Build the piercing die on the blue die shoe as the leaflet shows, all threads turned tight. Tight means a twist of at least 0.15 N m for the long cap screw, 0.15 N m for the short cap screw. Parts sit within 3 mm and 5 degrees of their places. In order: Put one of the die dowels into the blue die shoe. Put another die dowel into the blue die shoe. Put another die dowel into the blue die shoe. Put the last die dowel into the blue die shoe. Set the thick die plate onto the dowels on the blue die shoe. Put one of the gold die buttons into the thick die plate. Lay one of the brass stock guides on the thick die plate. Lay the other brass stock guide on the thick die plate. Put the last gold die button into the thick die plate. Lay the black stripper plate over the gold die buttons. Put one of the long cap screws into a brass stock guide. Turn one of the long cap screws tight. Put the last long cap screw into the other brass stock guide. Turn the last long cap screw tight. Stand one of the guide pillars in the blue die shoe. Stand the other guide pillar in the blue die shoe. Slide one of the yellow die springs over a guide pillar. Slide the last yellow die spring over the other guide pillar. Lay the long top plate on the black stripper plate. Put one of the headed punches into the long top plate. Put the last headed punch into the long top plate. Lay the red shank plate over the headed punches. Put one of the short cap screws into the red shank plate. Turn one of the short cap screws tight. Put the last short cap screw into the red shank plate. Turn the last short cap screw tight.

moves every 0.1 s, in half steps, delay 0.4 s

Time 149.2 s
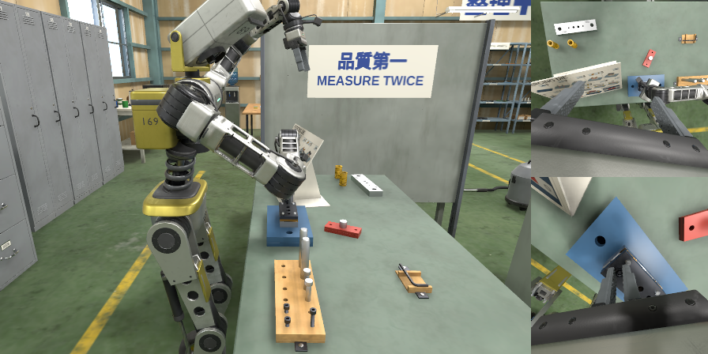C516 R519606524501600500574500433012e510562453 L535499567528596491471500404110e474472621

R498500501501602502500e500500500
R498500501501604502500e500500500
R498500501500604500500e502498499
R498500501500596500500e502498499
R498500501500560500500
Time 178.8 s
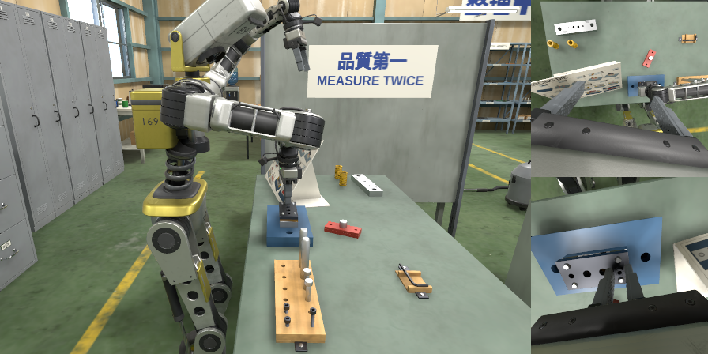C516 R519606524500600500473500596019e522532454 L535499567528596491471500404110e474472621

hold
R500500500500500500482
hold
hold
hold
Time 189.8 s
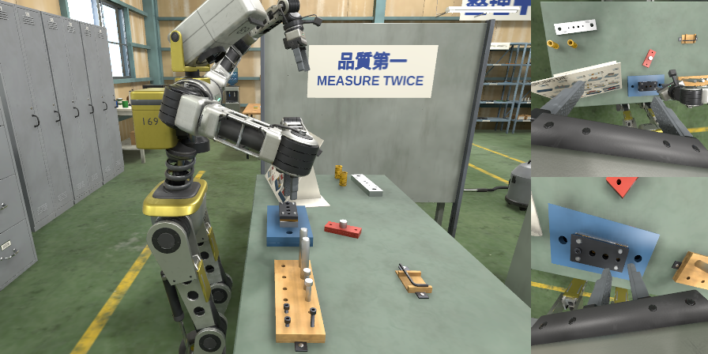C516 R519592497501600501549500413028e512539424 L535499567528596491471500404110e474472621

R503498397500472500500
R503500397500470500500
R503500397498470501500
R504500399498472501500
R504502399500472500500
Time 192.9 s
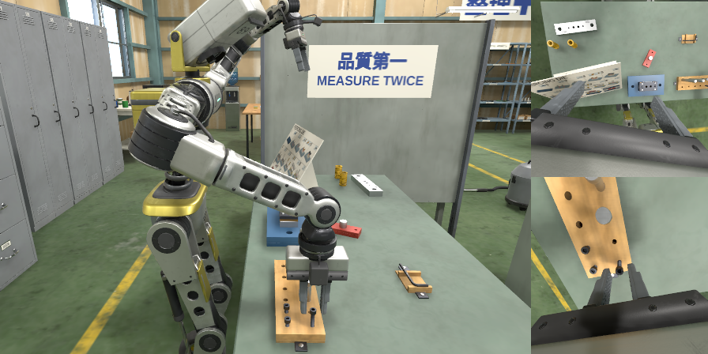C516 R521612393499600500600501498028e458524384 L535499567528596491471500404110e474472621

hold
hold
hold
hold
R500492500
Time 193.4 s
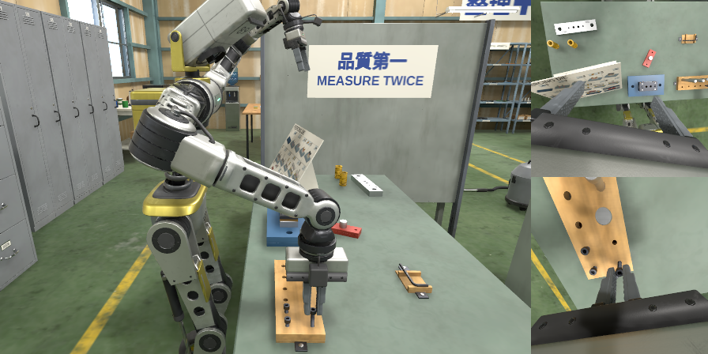C516 R521612393500600500600500498012e458524384 L535499567528596491471500404110e474472621

R500482500
R500470500
R499464503500498500500
R493464522500490500500
R483466542500480500500
R478464557500474500500
R475460566500468500500
R473458572500466500500
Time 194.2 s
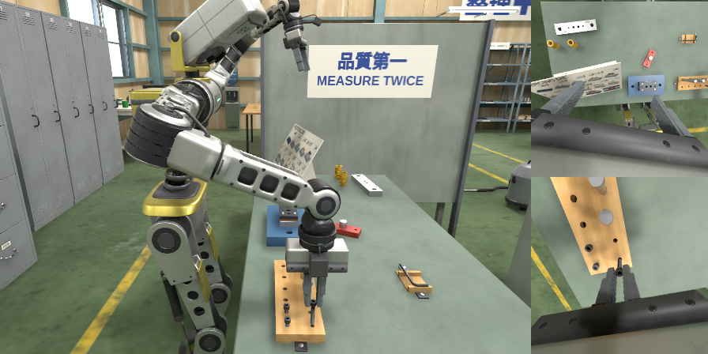C516 R521606394500600500600500499012e455522384 L535499567528596491471500404110e474472621

R472460576501466502500
R473466580501466502500
R479474582500464500500
R480482586500464500500
R483490589503466501500
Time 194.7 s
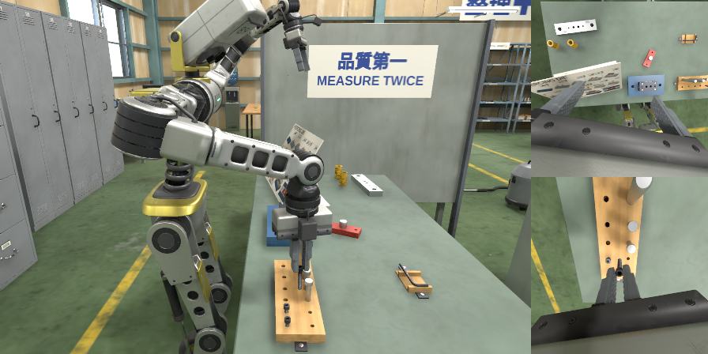C516 R515595411500600499596500527012e451519384 L535499567528596491471500404110e474472621

R488496590503466501500
R490500591500466500500e573522514
R493500592500466500500
R498498590500466500500
R498500590501464502500
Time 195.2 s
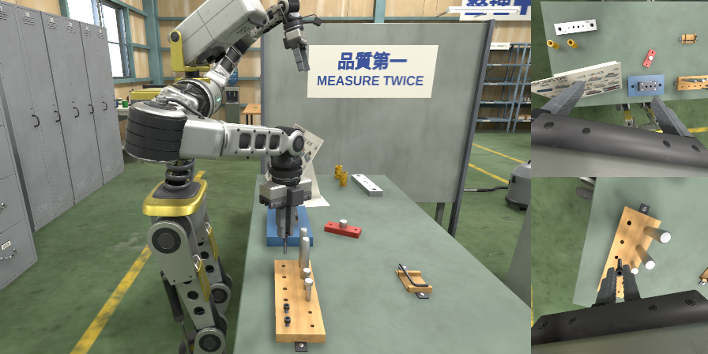C516 R509589435500600500582500558012e461524385 L535499567528596492471500404110e474472621

R503502590500464500500
R509502590502466499500
R514502591502466499500
R515504590500466500500
R517508588500466500500
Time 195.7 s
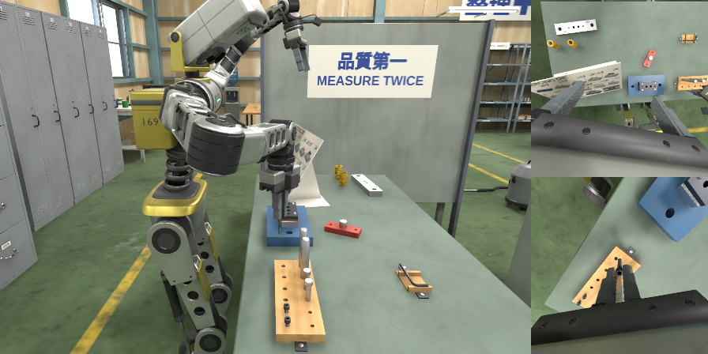C516 R508589460500600499558501582012e486531394 L535499567528596492471500404110e474472621

R519508582502466499500e561506576
R521508575502470499500e550502567
R519508563500474500500e537510561
R515508552500478500500e527508550
R513506542502484499500
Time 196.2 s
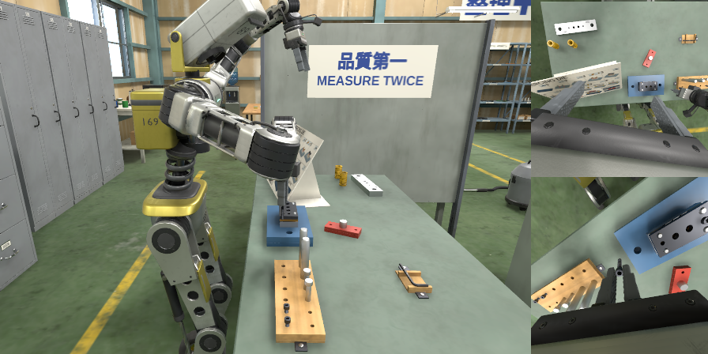C516 R512591484500600499528501596012e507536415 L535499567528596492471500404110e474472621

R512504534502486499500
R507502525500490500500
R505502519500492500500
hold
hold
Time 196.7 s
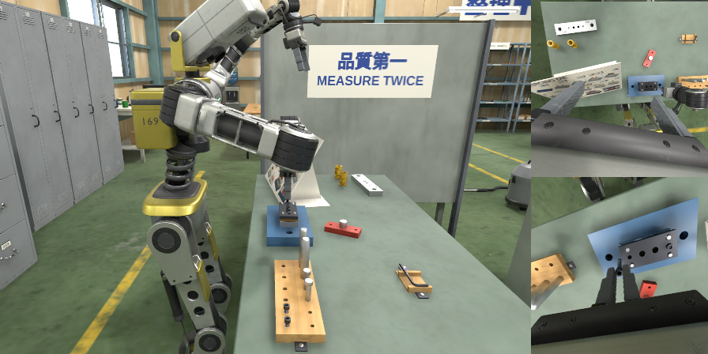C516 R517593500500600500507500600012e515538428 L535499567528596491471500404110e474472621

hold
R500502500
R501506502
R501510502
R500512500
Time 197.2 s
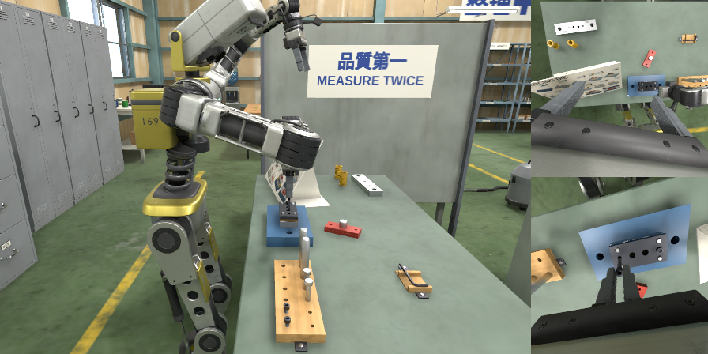C516 R518593503500600500502500600012e516538431 L535499567528596491471500404110e474472621

R500512500
R500512500
R500512500
R500510500
R500510500
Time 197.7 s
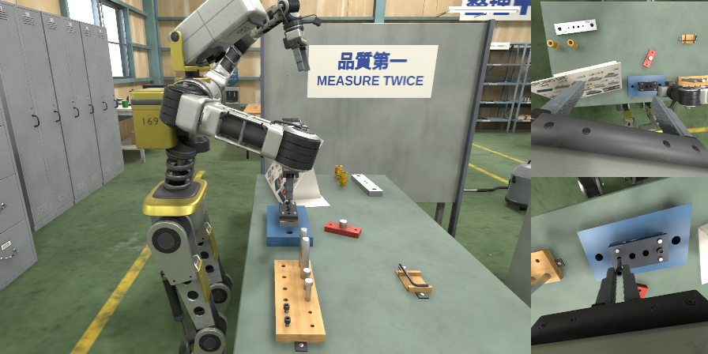C516 R518595503500600500502500600012e515539431 L535499567528596491471500404110e474472621

R500512500
R500512500
R500510500
R500510500
R500512500
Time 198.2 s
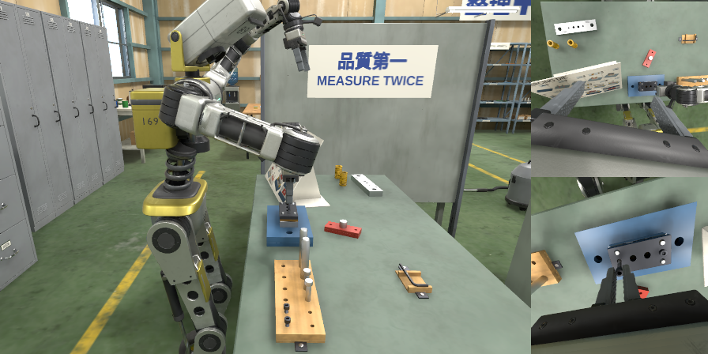C516 R518598503500600500502500600012e515541431 L535499567528596491471500404110e474472621

R500512500
R500510500
R500510500
R500510500
R500512500
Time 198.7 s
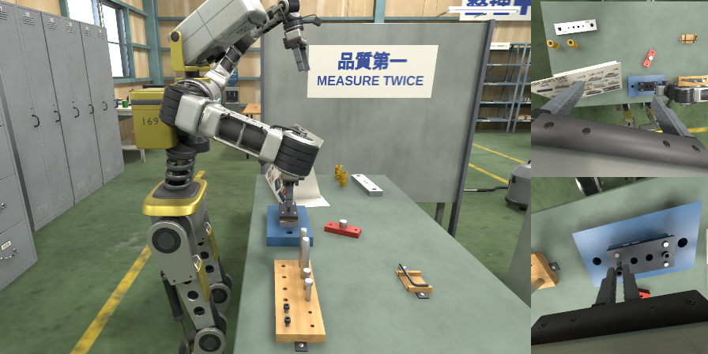C516 R518602503500600500502500600012e514542431 L535499567528596491471500404110e474472621

R500512500
R500510500
R500508500
hold
hold
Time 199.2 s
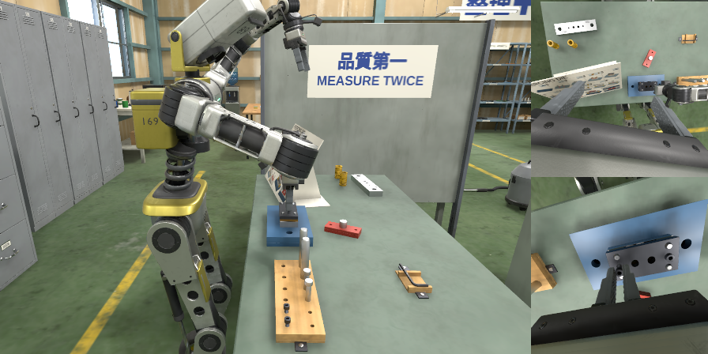C516 R518605503500600500502500600012e514544431 L535499567528596491471500404110e474472621

R500502500500502500500
R500502500499512498500
R500502500499526498500
R502502499500558500500
R502502499500590500500
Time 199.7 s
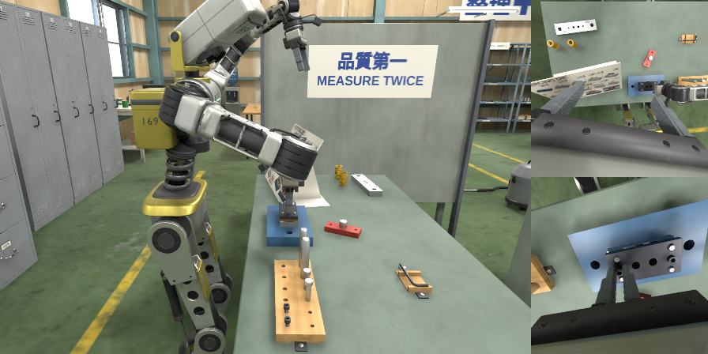C516 R518606503500600500503500600012e514544431 L535499567528596491471500404110e474472621

R502500499502604499500
R502500499502606499500
R502500499500606500500
R502500499499604498500
R502500499501604497500
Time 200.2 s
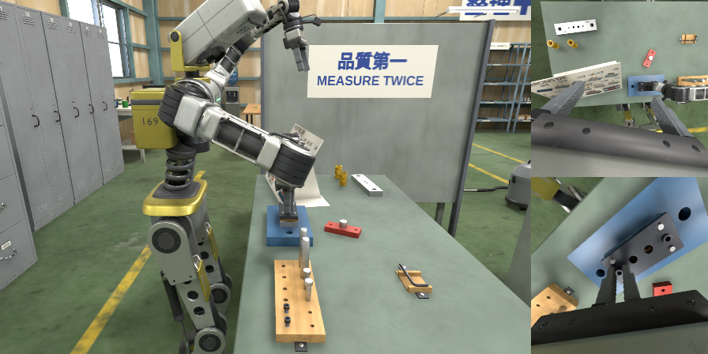C516 R518606503500600500560500580012e512548431 L535499567528596491471500404110e474472621

R502500499502606499500
R502500499500606500500
R502500499499604498500
R500500500499604498500
R500500500500604500500
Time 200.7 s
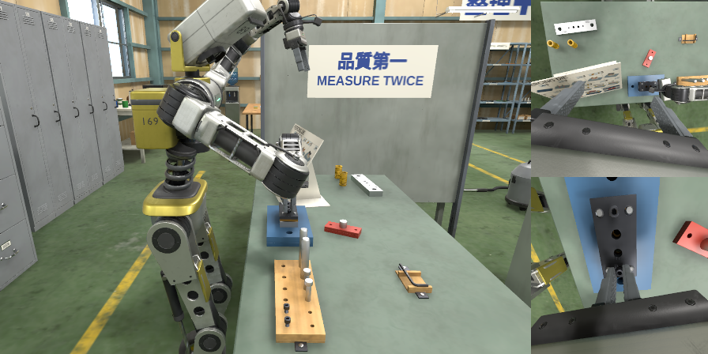C516 R518606503500600500600500492012e509555431 L535499567528596491471500404110e474472621

R502500499500604500500e491518503
R502500499499604498500e496508501
R502500499499606498500e500500500
R502500499501606497500e498502501
R502500499502604499500e498502501
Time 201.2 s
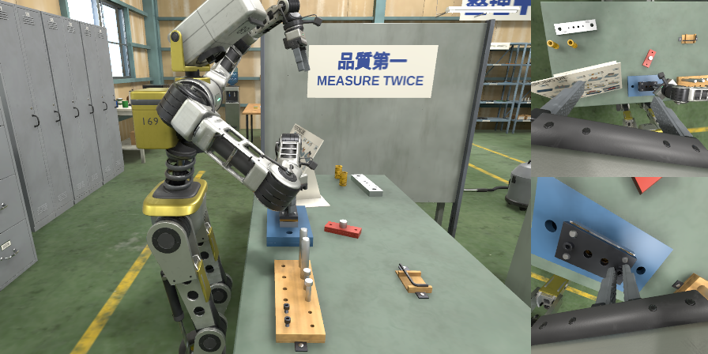C516 R518606503500600500548500412012e505562433 L535499567528596491471500404110e474472621

R502500499500604500500e502496499
R500500500500606500500e500500500
R500500500499598498500
R502500499500560500500
R502500499500520500500
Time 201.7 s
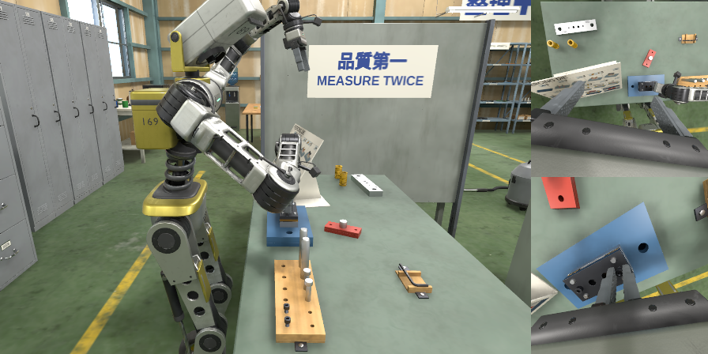C516 R518606503500600500452500412012e504562433 L535499567528596491471500404110e474472621

hold
hold
R502500499500500500510
R502500499500500500506
hold
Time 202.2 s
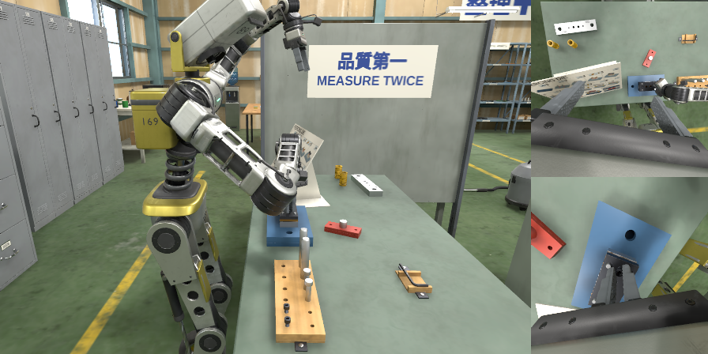C516 R518606503500600500417500444012e503564434 L535499567528596491471500404110e474472621

hold
hold
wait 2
R498500501
R498500501500474500500
R498500501500432500500
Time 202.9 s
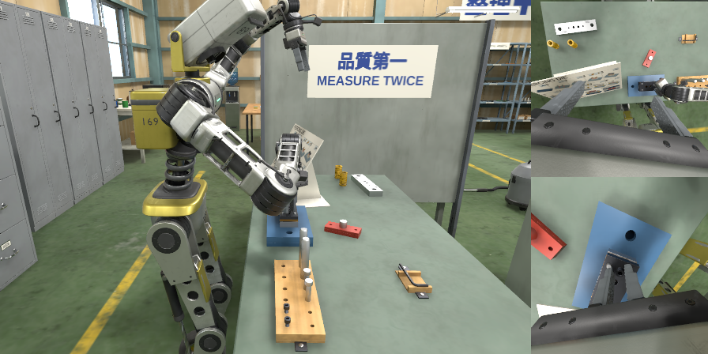C516 R519606503500600500417500444018e503564434 L535499567528596491471500404110e474472621

R500498500500402500500
R500498500500394500500
R500500500500394500500
R500500500500394500500
R500500500500392500500
R500500500500392500500
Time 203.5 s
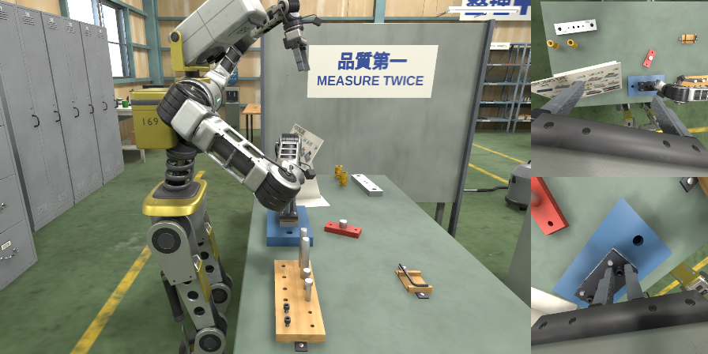C516 R518606503501600499458500409018e507559432 L535499567528596491471500404110e474472621

R500498500498394501500
R500498500498394501500
R500500500501394502500
R500500500500394500500
R500498500500392500500
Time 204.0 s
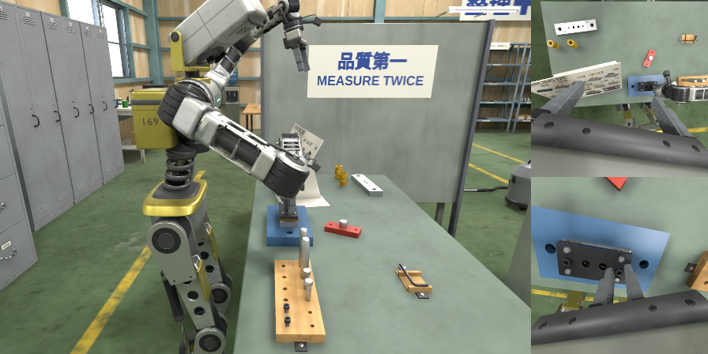C516 R518606503501600500555499417018e511551431 L535499567528596491471500404110e474472621

R500498500498392501500
R500500500498394501500
R500500500501394502500
R500498500501394502500
R500498500500392500500
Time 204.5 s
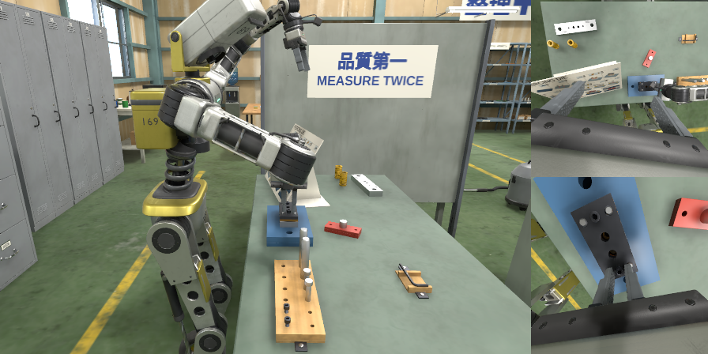C516 R518606503501600500600499503018e514544431 L535499567528596491471500404110e474472621

R500500500500392500500
R500500500498394501500
R500498500498394501500
R500498500500392500500
R500500500500392500500
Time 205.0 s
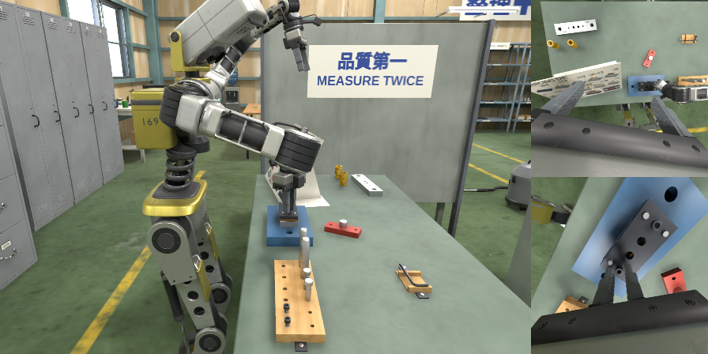C516 R518605503501600500549500587018e516538432 L535499567528596491471500404110e474472621

R500500500498394501500
R500498500500418500500
R500500500500460500500
hold
hold
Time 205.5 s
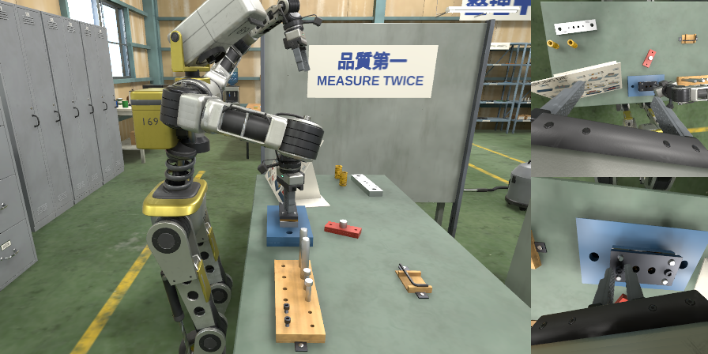C516 R518605503501600500452501588018e518533433 L535499567528596491471500404110e474472621

R500500500500502500482
hold
hold
hold
R500500500500524500500
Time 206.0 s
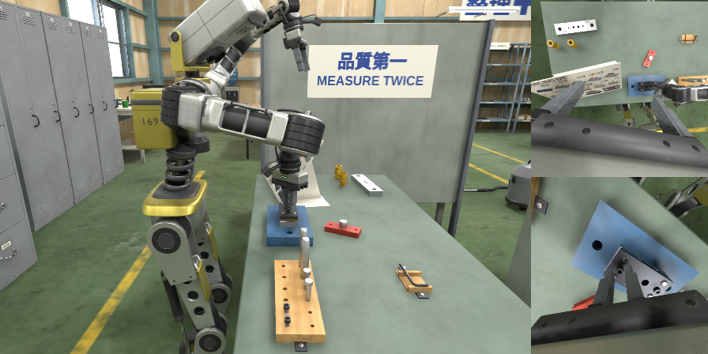C516 R518605503501600500430501571011e518532433 L535499567528596491471500404110e474472621

R500500500500568500500e499504498
R500500500500600500500
R500500500500608500500
R500500500502610499500
R500500500502610499500
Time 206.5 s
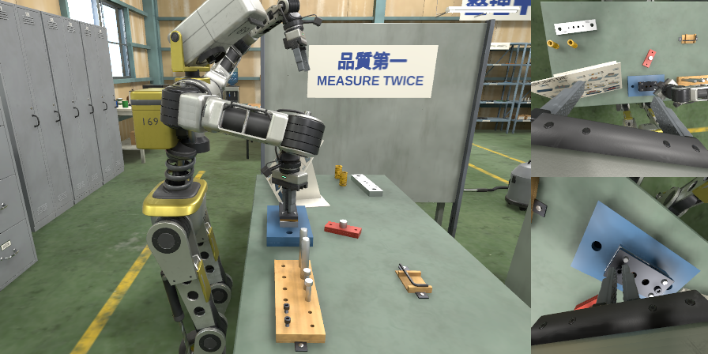C516 R518605503501600500449501586011e518532433 L535499567528596491471500404110e474472621

R500500500502608499500
R500500500500608500500
R500500500500610500500
R500500500502610499500
R500500500502610499500
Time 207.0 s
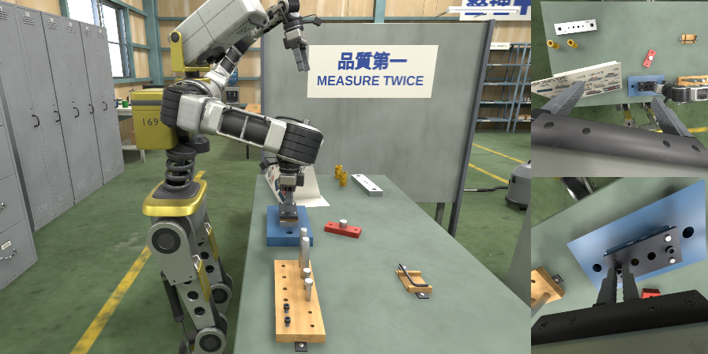C516 R518605503501600500539500592011e516538432 L535499567528596491471500404110e474472621

R500500500500610500500
R500500500500610500500
R500500500499608498500
R500500500499608498500
R500500500502610499500
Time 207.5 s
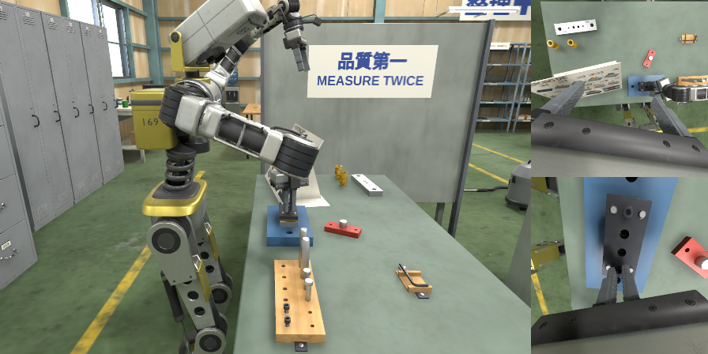C516 R518605503500600500599500513011e514545431 L535499567528596491471500404110e474472621

R502500499502610499500
R502500499500608500500
R502500499500610500500
R502500499499610498500
R502500499499608498500
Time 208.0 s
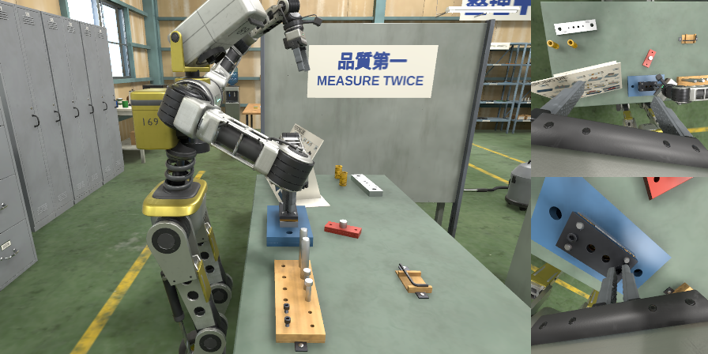C516 R518605503500600500561500421011e510552431 L535499567528596491471500404110e474472621

R502500499500610500500
R502500499500610500500
R502500499499610498500
R502500499499584498500
R502500499500540500500
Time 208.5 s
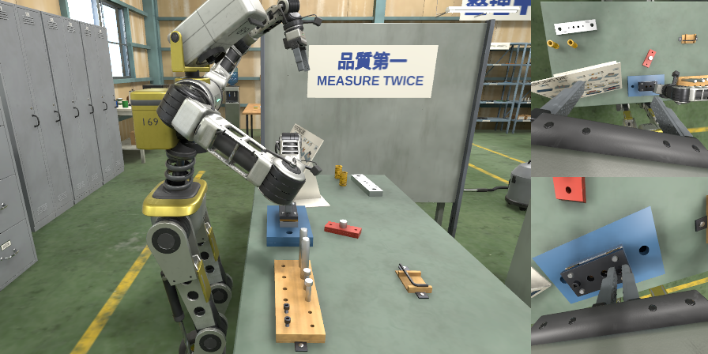C516 R518605503500600500463500407011e506560433 L535499567528596491471500404110e474472621

hold
hold
R502500499499498498510
R502500499499498498508
R498500501500492500500
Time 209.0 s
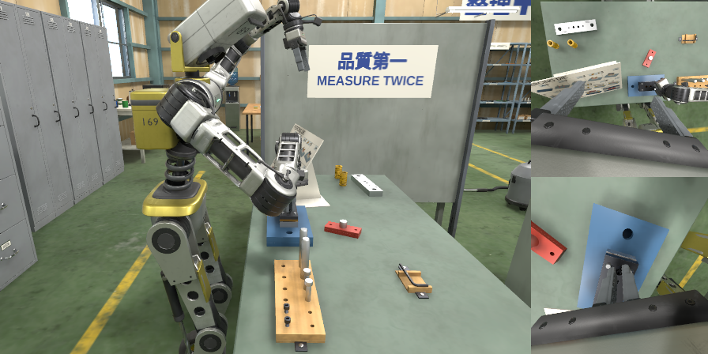C516 R518605503500600500411500454011e503565434 L535499567528596491471500404110e474472621

R498500501500454500500
R500500500500412500500
R500500500500394500500
R500500500498390501500
R500500500498390501500
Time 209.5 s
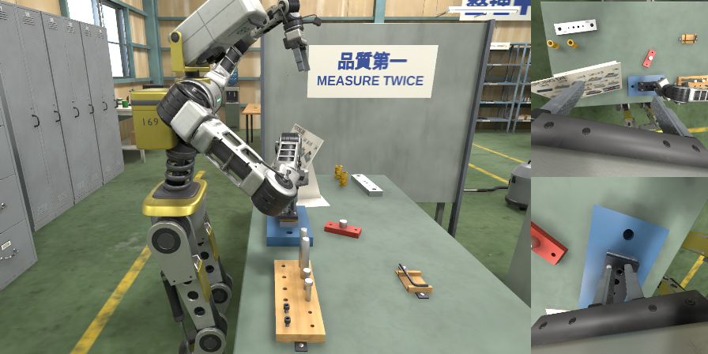C516 R518605503501600500415500448019e504564434 L535499567528596491471500404110e474472621

R500500500501390502500
R500500500501390502500
R500500500500392500500
R500500500500392500500
R498500501498390501500
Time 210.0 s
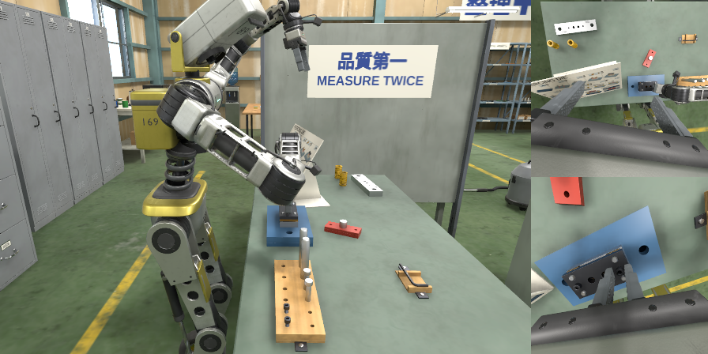C516 R518606503501600499499499400019e509555432 L535499567528596491471500404110e474472621

R500500500498390501500
R500500500500390500500
R500498500500392500500
R500498500501392502500
R500500500499390503500e511470502
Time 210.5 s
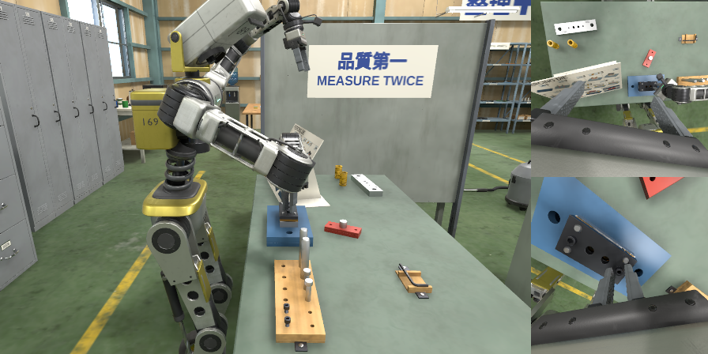C516 R518606503501600499586499449019e512548431 L535499567528596491471500404110e474472621

R500500500500390500500
R501500502500390500500
R500500500500392500500
R500500500500392500500
R500500500498390501500
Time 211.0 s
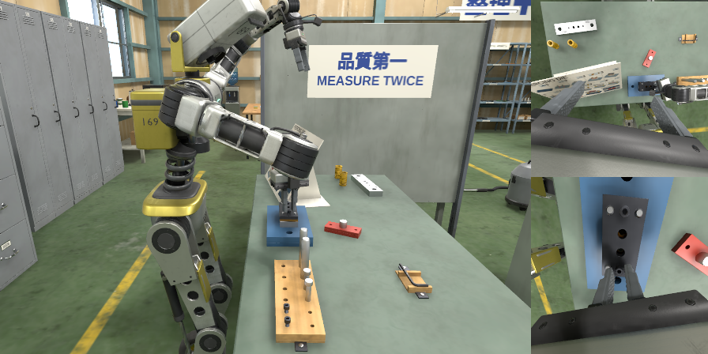C516 R518605503500600499588500548019e515541432 L535499567528596491471500404110e474472621

R500500500498390501500
R500500500500392500500
R500500500500392500500
R500498500498398501500
R500500500498436501500
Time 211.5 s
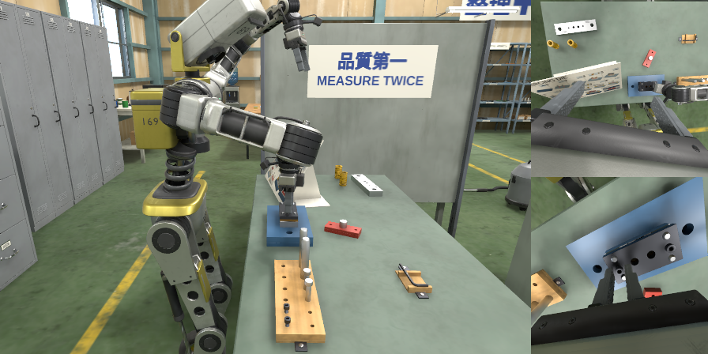C516 R518606503501600499503501600019e517535433 L535499567528596491471500404110e474472621

R500500500500478500500
hold
R500500500500500500482
hold
hold
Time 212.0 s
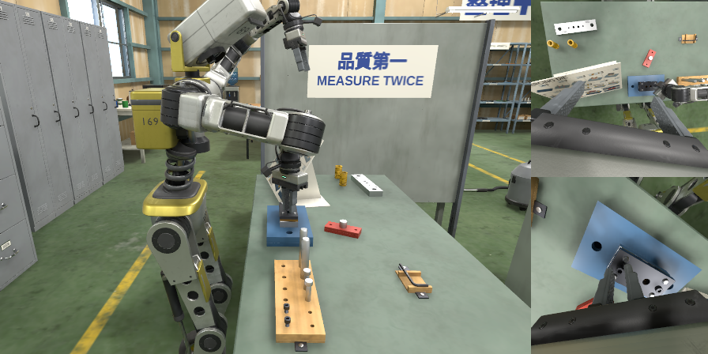C516 R518605503501600500430501572019e518531434 L535499567528596491471500404110e474472621

hold
R500500500500508500500
R500500500500546500500
R500500500500588500500
R500500500500606500500
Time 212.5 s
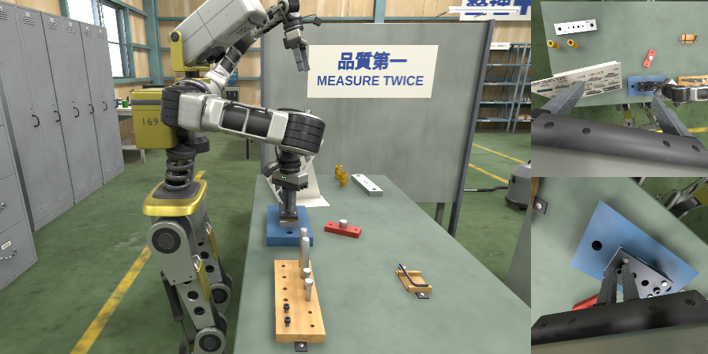C516 R518605503501600500430501571011e518531434 L535499567528596491471500404110e474472621

R500500500502608499500
R500500500502610499500
R500500500500610500500
R500500500500610500500e495516498
R500500500502610499500
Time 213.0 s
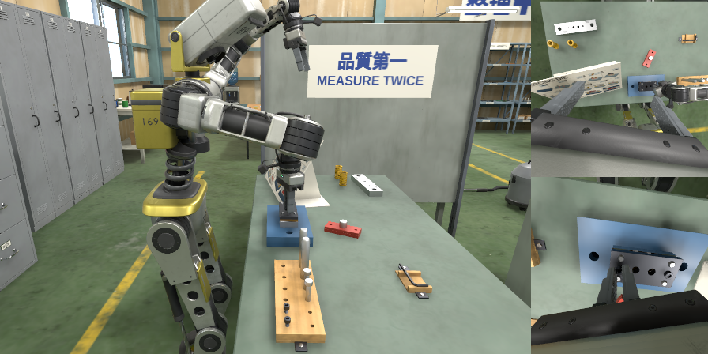C516 R518605503500600499488501599011e517535433 L535499567528596491471500404110e474472621

R500500500502608499500
R500500500502608499500
R500500500500610500500
R500500500500610500500
R500500500499610498500
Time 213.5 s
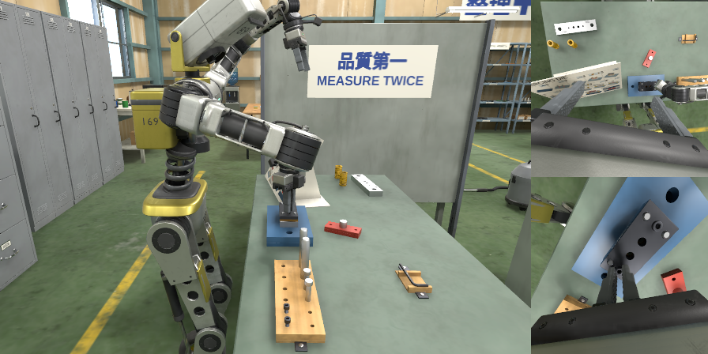C516 R518606503500600500580500560011e515541431 L535499567528596491471500404110e474472621

R500500500499610498500
R500500500502608499500
R502500499502608499500
R502500499500610500500
R502500499499610498500
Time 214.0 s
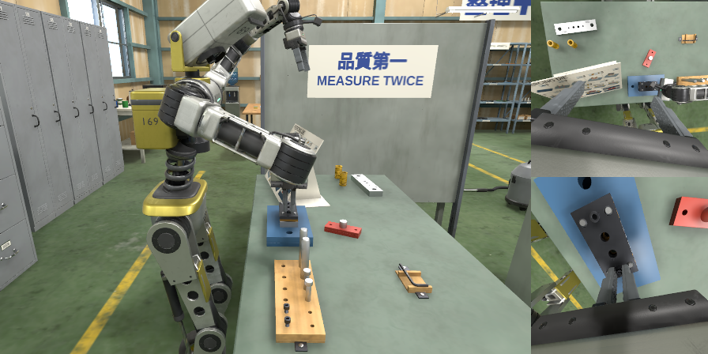C516 R518606503500600499592499461011e512548431 L535499567528596491471500404110e474472621

R502500499499610498500
R502500499500610500500
R502500499500608500500
R502500499499608498500e488524507
R502500499499610498500
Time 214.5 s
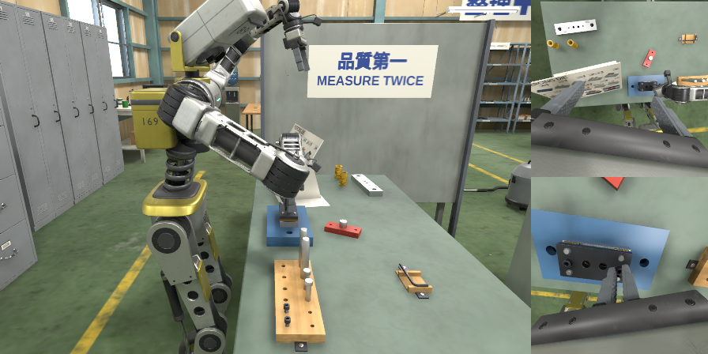C516 R518606503500600500514500401011e508556432 L535499567528596491471500404110e474472621

R502500499500602500500
R502500499500564500500
hold
hold
hold
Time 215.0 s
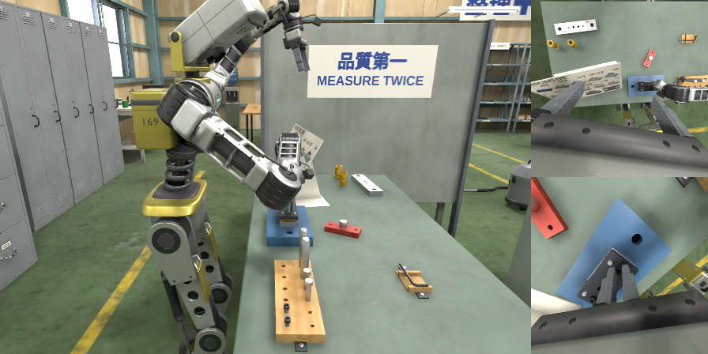C516 R518606503500600500422500438011e504563433 L535499567528596491471500404110e474472621

R500500500500500500500
hold
hold
hold
R500500500500500500500
